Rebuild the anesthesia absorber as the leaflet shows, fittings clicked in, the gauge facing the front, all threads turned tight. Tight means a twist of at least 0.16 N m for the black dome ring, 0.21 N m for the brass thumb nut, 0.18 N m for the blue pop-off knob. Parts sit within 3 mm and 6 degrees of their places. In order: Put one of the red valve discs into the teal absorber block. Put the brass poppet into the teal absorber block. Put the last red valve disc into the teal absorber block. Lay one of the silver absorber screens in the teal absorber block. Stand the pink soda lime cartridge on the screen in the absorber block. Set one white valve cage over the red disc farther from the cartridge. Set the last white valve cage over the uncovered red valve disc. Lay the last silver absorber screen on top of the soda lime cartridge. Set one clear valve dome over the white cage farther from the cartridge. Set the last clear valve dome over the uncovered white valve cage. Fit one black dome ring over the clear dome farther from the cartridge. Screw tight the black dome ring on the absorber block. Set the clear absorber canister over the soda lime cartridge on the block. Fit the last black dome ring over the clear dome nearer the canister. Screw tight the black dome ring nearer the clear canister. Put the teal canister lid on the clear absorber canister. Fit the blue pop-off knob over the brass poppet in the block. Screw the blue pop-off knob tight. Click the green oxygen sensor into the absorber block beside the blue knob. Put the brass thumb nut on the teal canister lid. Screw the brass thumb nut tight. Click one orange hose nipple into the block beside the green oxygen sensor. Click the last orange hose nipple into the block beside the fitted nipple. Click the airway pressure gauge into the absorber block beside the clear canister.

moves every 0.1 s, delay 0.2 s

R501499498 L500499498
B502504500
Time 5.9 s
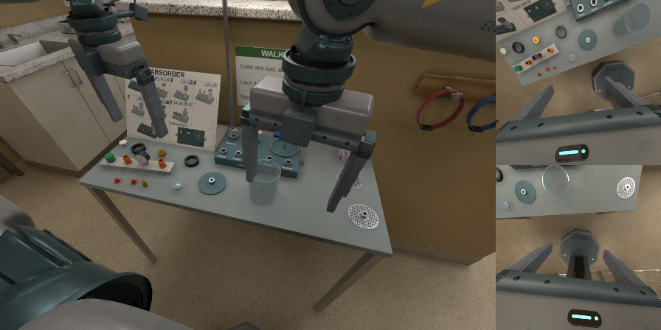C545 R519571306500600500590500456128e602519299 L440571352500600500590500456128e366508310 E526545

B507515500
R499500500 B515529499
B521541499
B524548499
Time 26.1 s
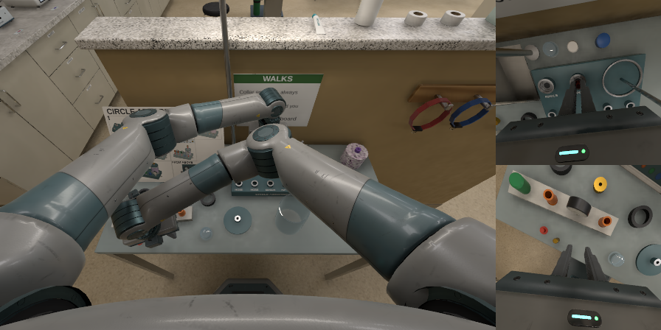C555 R436678301494599514592500538032e516593323 L519669376500600500600500499011e445592336 E500555

R479500496504446504500e503496504
R475499495503445505500e502495503
R473499495503446505500e501499501
R474497495502452505500e499500499
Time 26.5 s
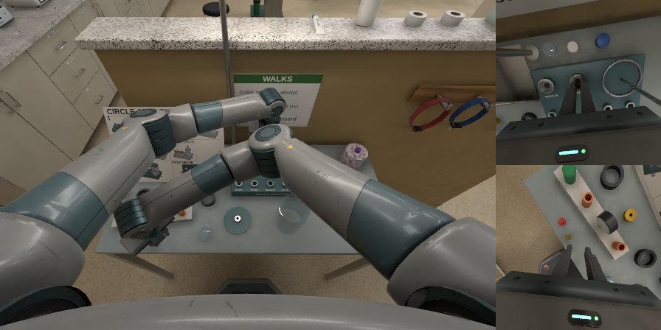C555 R429678300483598511557500582032e517593324 L519669376500600500600500499011e445591336 E500555

R478497495501460504500e497499499
R486498497501474503500e499496501
R493498498501486502500
hold
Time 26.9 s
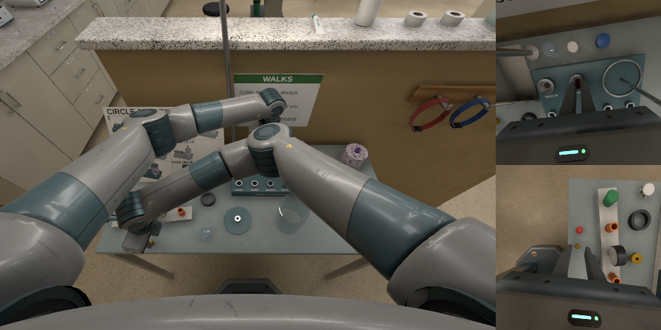C555 R421678299475597502509501600032e516592324 L519669376500600500600500499011e445592336 E500555

R500499498500498501500
hold
hold
R501499499
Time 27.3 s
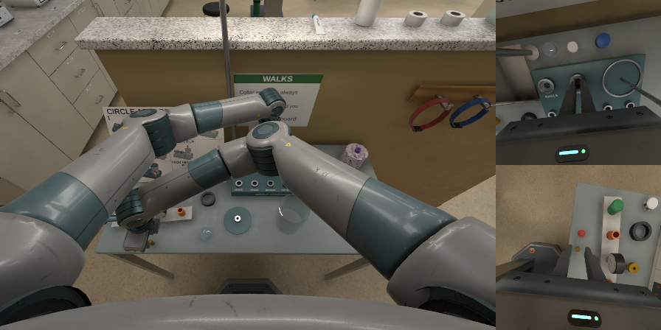C555 R420677299474597500501500600032e515591324 L519669376500600500600500499011e445592336 E500555

R501505499500500500491 L500501499
R501515498 L500505500
R500520498 L500510500
R500516498 L500512500
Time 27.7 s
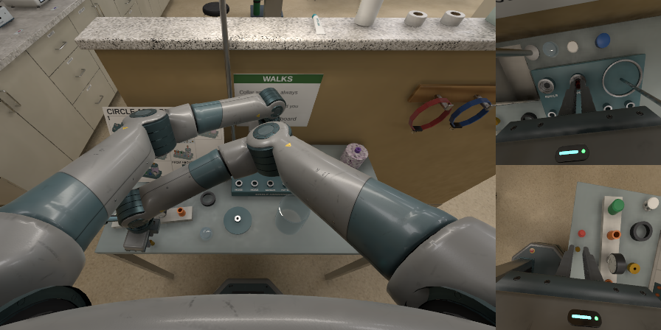C555 R420678299474597500501500600023e516592324 L519669376500600500600500499011e445592336 E500555

R500509499 L500511499
hold
L501502499
hold
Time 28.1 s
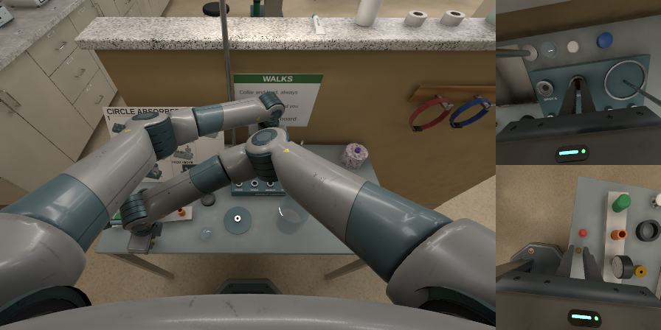C555 R420683298474597500501500600023e515595322 L519673376500600500600500499011e445593335 E500555

R501499499500500500489
hold
hold
hold
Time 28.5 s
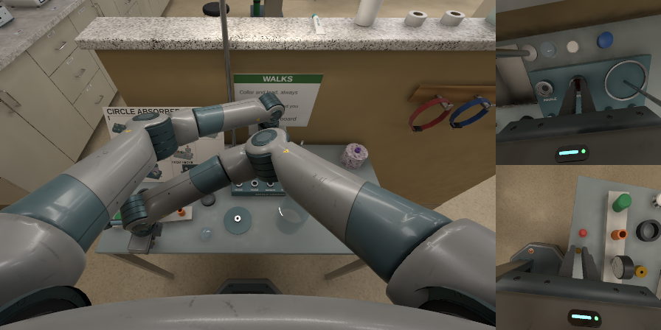C555 R420684298474597500501500600013e515595322 L519673376500600500600500499011e446593335 E500555

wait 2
R506490499500505500500 L501499499500500500514
R513480499500513500500 L501499499500501500500
R526468500500527500500
R539461500500539500500e528498514 L500497498500502500500
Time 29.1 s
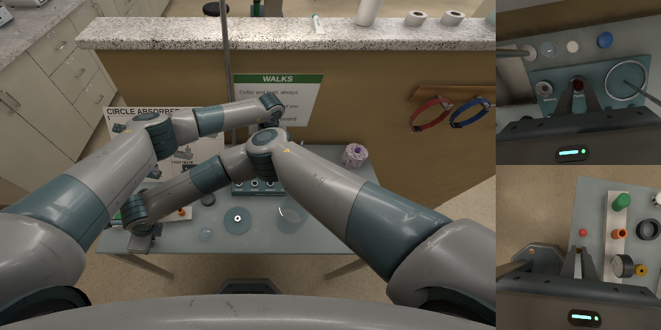C555 R421682298474597500503501600013e516595322 L519673376500600500600500499025e446593335 E500555

R551458502500544500500e536500516 L495488496
R559460504500542500500e539502515 L488478492
R565467507500532500500e546499517 L474467485
R568475510500521499500e553496518 L462462477
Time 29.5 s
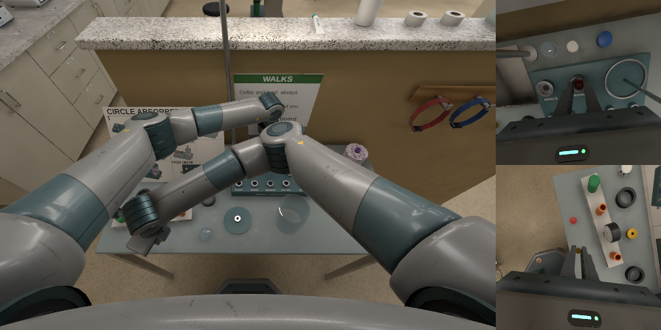C555 R433671299476597510542501591013e523593326 L518672376500600500600500497025e445593335 E500555

R570484513500509499500e562493519 L452462469
R570490514500500499500 L449466463
R571495516500493499500 L447474457e438497489
R571497516500488499500 L447482452499500501505
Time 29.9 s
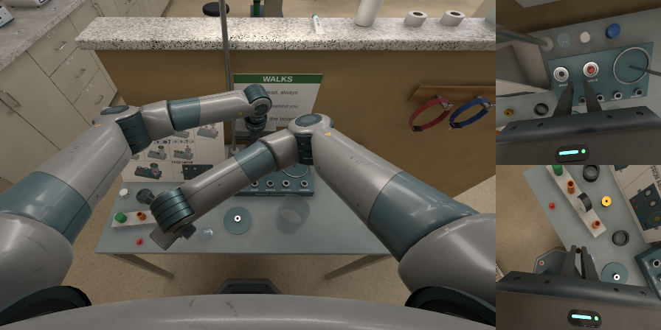C555 R454663302479596516561501579013e539593332 L506661369500600501600500497025e430589336 E500555

R571499517500485500500 L447490448
R571500517500484500500 L447495445
R570501518500485500500 L448500443
R569501520500488499500 L449503442
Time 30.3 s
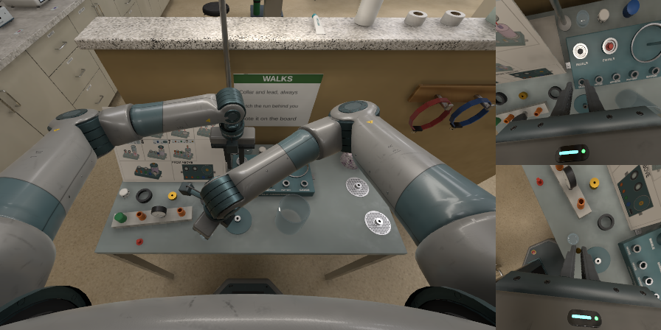C555 R477662308477596513551501586013e563587337 L489655354500600501600500497030e410588332 E500555

R568502524 L449506442
R566503528500500499500 L448508444
R564504533500509500500 L447510446
R561504538500518500500 L445513449
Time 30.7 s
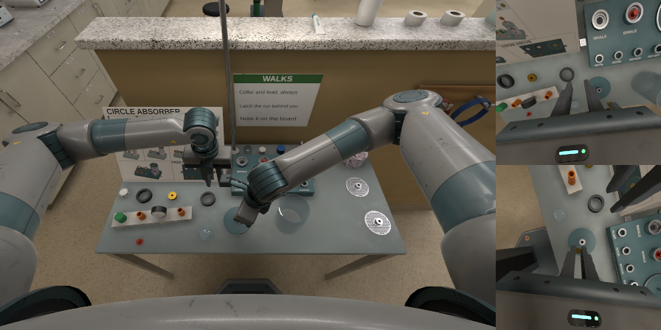C555 R499663315476597510540500592013e590580335 L472656337500600501600500497030e391590323 E500555

R559505544500527499500 L443516453
R556505549500534499500 L441518457499499500500
R553506553500542499500 L439521461
R549507555501548500500 L438524464
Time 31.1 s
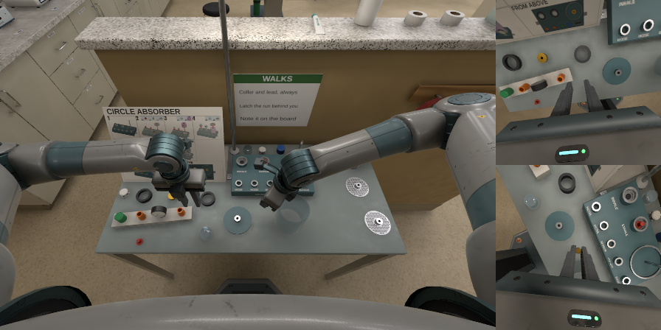C555 R518664328479597514558501582013e611575328 L454660321500600501600500498030e373590309 E500555

R544507551501548500500 L438527469
R537506544501543500500 L437528472500499501500
R525503530501529500500 L436529474
L437529475
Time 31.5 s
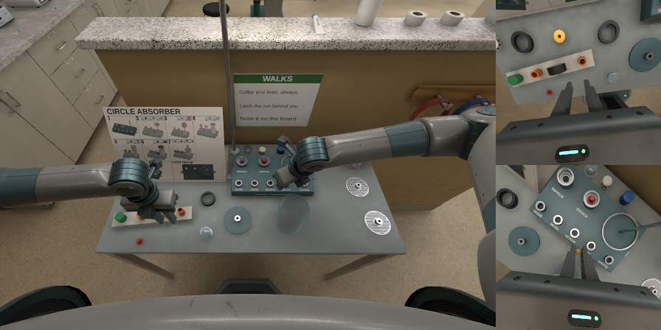C555 R534667345488597523590501543013e622577321 L435668310500600500600500498030e356587290 E500555

L442527478
L451523480
L467515487
hold
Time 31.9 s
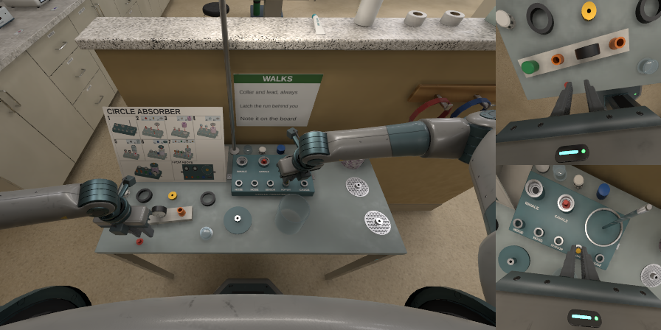C555 R539668351493597525597500526013e624579319 L415678303500600500600500499030e345580271 E500555

hold
hold
L500499499
hold
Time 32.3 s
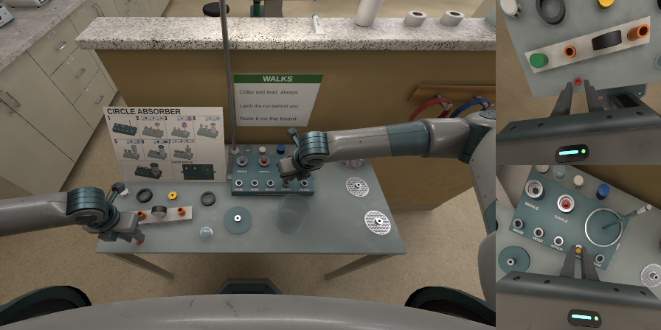C555 R539668351493597525597500525013e624579319 L409681301500600500600500499030e342577265 E500555

R500502498 L500503498500500500491
R501508498 L501511498
R501514498 L501515499
R501517499 L501513499
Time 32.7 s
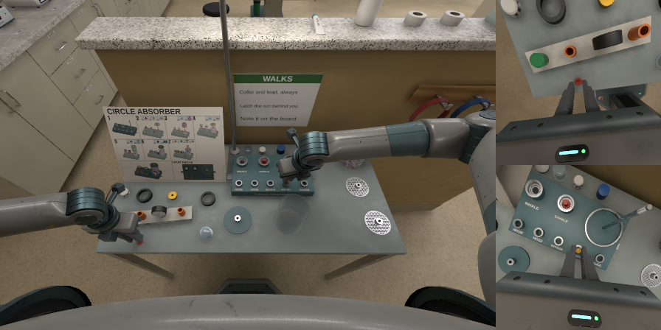C555 R539668351493597525597500526013e624579319 L408681301499600500600501499021e341577265 E500555

R501515499
hold
hold
L501500499
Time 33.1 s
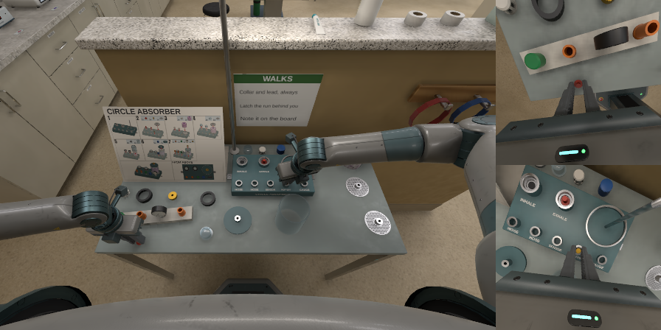C555 R539673351493597525597500526013e623582319 L408685301500600500600500499021e342579265 E500555

hold
L501500499500500500489
hold
hold
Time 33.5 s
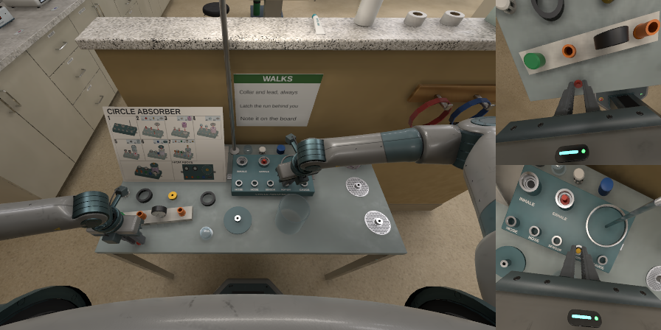C555 R539674351493596525597500526013e623582319 L409686301500600500600500499021e342579265 E500555

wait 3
R501500499500501500513 L505489501
L512479504
R500499500500502500500 L525467509
R501497500500502500500 L537461513e511504530
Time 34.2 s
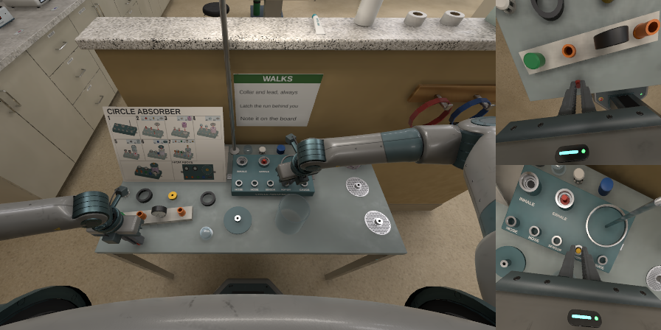C555 R539674351493596525597500525027e623582319 L409685301500600500600500499011e342579265 E500555

R502488499499502500500 L547458518
R506480498498502500500 L551459521
R518481494495502499500 L553464527
R532488488492504498500e520481491 L554470532
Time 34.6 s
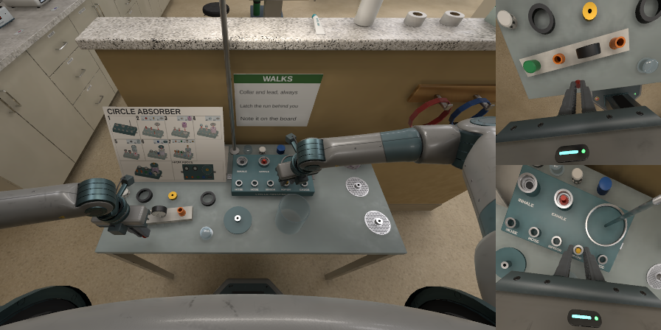C555 R539673351494597525597500523026e623582319 L419674305500600500600500499011e345580273 E500555

R549498482488505497500e528482483 L555477537
R561505478485507497500e534484476 L555483541
R568508475483507497500e536487471 L554489544
R570510473483508498500e536488468 L553493546
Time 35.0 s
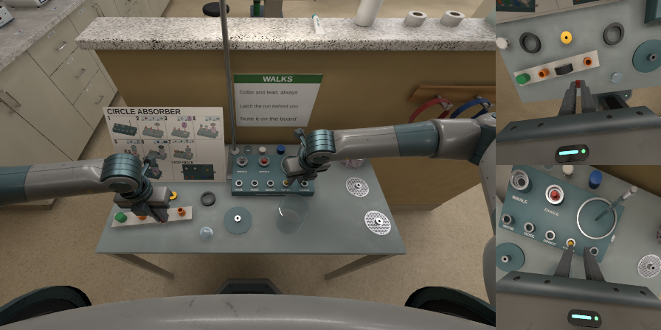C555 R547669348496598518598500520026e628577316 L436664314500600500600500499011e356585290 E500555

R570510472483508498500 L552496547
R570510471484507498516 L552497547
R569509471485506498500 L551498547
R568509470487506499500 L550499548
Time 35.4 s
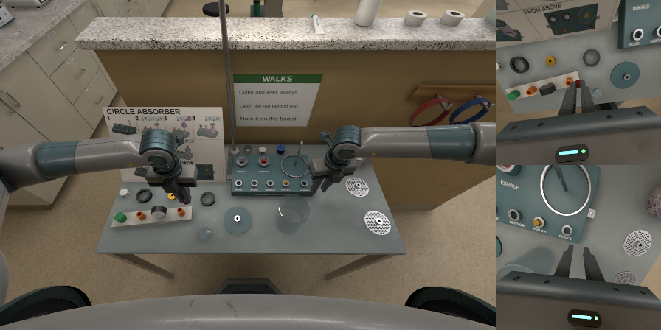C555 R569672340500600500599500511026e640572306 L452662329499600499600501499011e371589308 E500555

R568510469488506499500 L549501549
R567510468490505499500 L549503550
R567510467491504499500 L548506550
R565510468492503499500e520492466 L547508551
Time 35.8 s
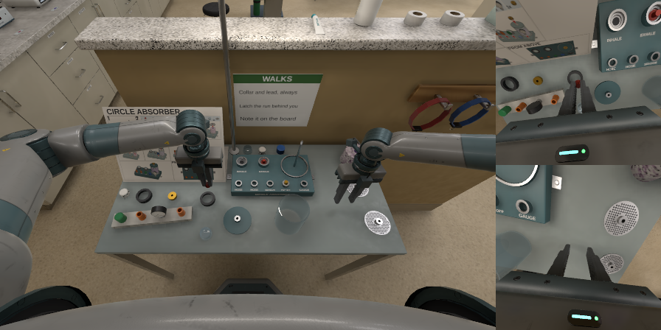C555 R591675330500599484600501504042e650570293 L469661345499600499600501499011e388591321 E500555

R558509470494503500500 L545511552
R548507475495502500500 L542513551
R532504483 L536514547
L530512540
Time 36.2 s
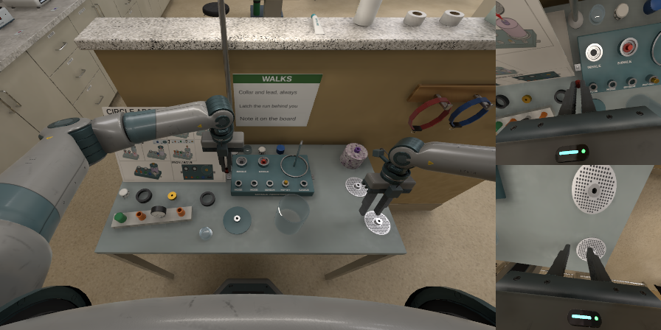C555 R612679320499597475600501500042e657568281 L484664361499600499600501499011e406592330 E500555

L519508526
R500499498 L509504514
hold
hold
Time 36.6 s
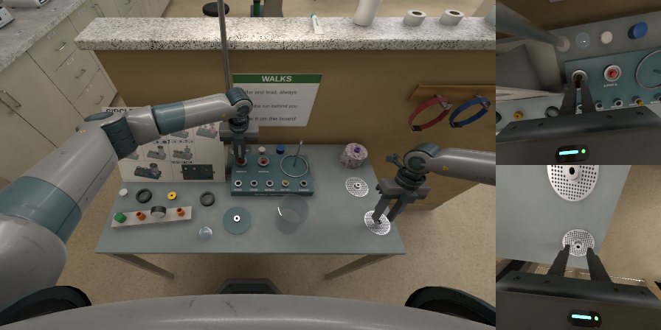C555 R620680316499596472600501499042e659567276 L495668375499600499600501499011e421592334 E500555

hold
hold
hold
hold
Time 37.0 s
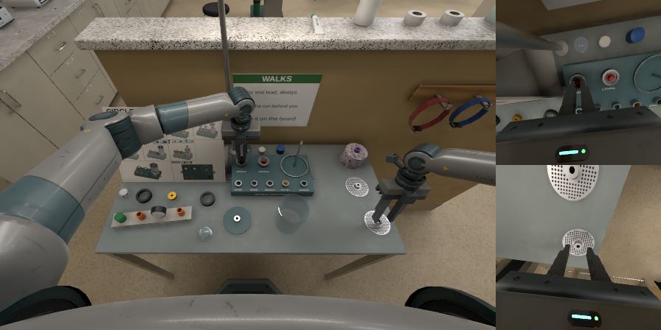C555 R620680316499596472600501499042e659567276 L496669376499600500600501499011e423592334 E500555

R497498500 L497500499
hold
hold
hold
hold
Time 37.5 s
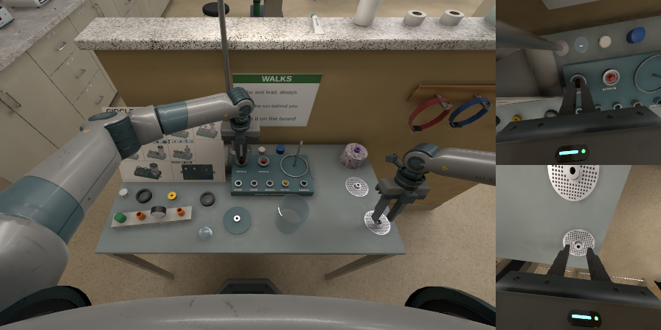C555 R619680316499596472600501499042e659567276 L495669376499600500600501499011e422592334 E500555

R499510498500500500489 L499504499
R499519498 L499508499
R499520498 L499512499
R500513499 L499512499
L499509499
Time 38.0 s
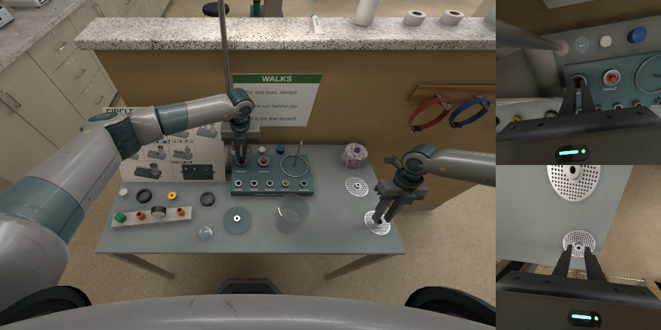C555 R619683316499596472600501499031e658568277 L495670376499600500600501499011e422592334 E500555

hold
hold
R499499499
R499499499500500499488
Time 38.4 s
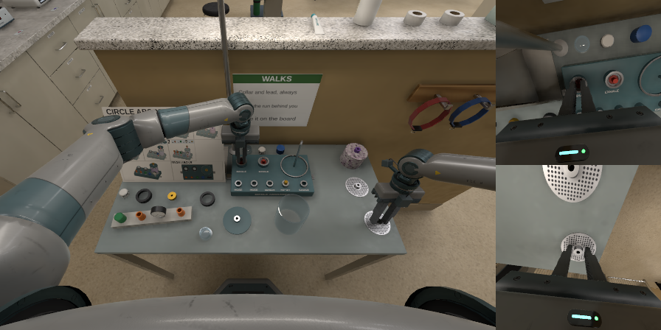C555 R619686316499596472600501499031e658570278 L495674376499600500600501499011e423594333 E500555

hold
R499499499
hold
hold
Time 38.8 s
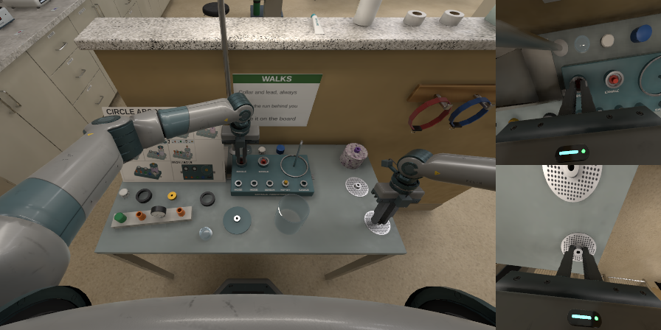C555 R619686316500596472600500499022e658570278 L495674376499600500600501499011e423594333 E500555

hold
R494489502 L499499499500500500513
R488478505 L499499499500501500500
R477464510
R468456514 L499496498501502500500
R461451518e493486520 L498484493
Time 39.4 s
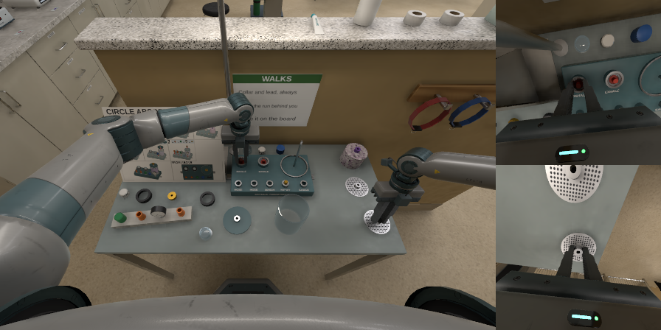C555 R618684317500596472600500499022e657569279 L495674376499600500600501499024e423594333 E500555

R458449519e490485525 L495471487
R457448520 L489459478
R456448520 L480455471
R456449520 L465462467
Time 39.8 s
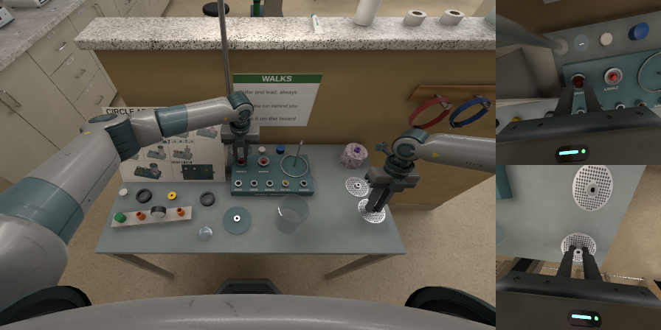C555 R607670322500596473600500499022e656565283 L495670375499600500600501497024e421592333 E500555

R456450520 L449471467
R455451522 L437482470499499500500
R454453525 L430490472499499500526
R453457529e470485541 L427496474
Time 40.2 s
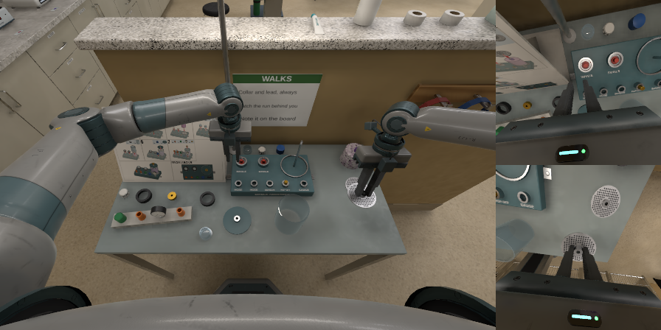C555 R594653329500596473600500499022e652560292 L486658366499600501600501497024e407587332 E500555

R453462534e466484543 L427499476e436495463
R453469538e461486545 L427501477499499500500
R453476543 L426503477
R454483547 L426504479
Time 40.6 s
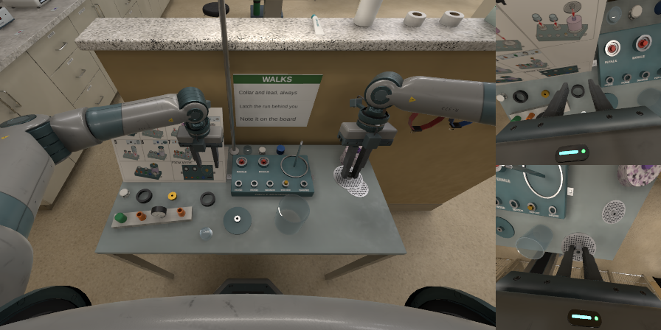C555 R579640338500596472600500499022e644556304 L464656358500600501600500498050e386585322 E500555

R454489550 L426506481
R455495551 L426511483
R457499551 L427515485
R462504545 L428519488
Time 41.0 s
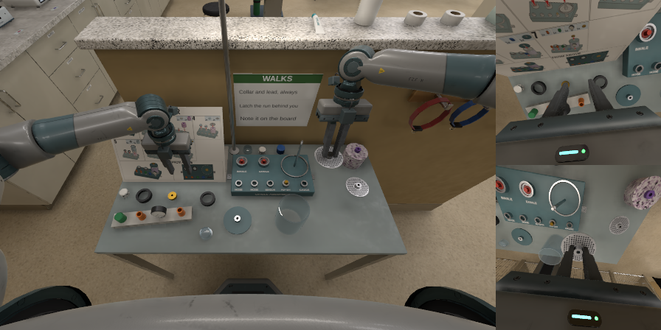C555 R565633354500596472600500499022e629553319 L440657351500600500600500499050e367582308 E500555

R469506537 L428522491
R480506523 L430525493
L431528495
L432530497
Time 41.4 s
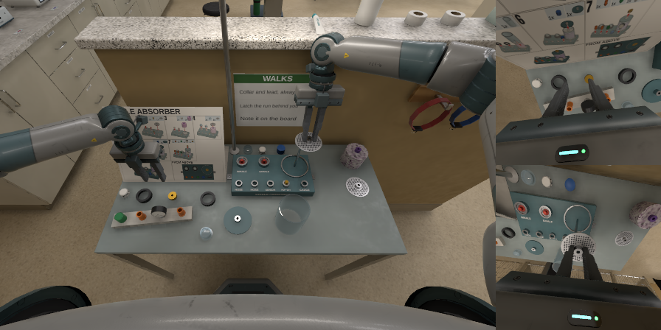C555 R552634369500596471600500499022e613555330 L417663347500600500600500499050e354579292 E500555

L434531498
R501500500501500501500 L439529499501499501500
L448525499
L465517500
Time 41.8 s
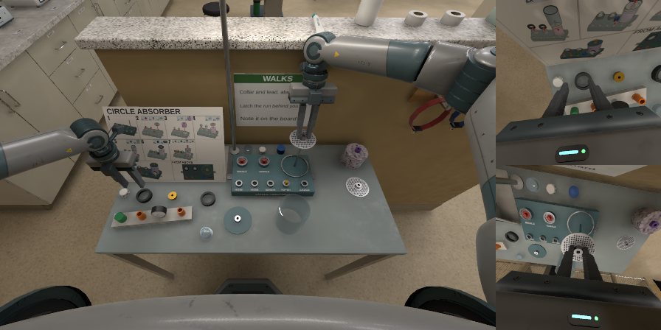C555 R550635372500596472600500499022e610556332 L395672347500600500600500499050e348577281 E500555

R501499499
hold
L499499499
hold
